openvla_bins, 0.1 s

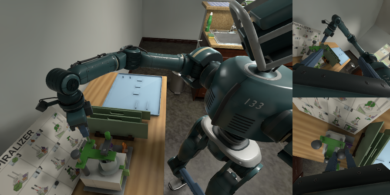R -217 115 527, -1 75 66, -40 -61 69, 25. L 19 168 250, -40 -54 75, 82 -57 3, 110. Base. Camera 715, 1 -75 -66

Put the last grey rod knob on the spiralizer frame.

128 130 129 128 128 128 0 128 128 128 128 128 128 255 128 128 128
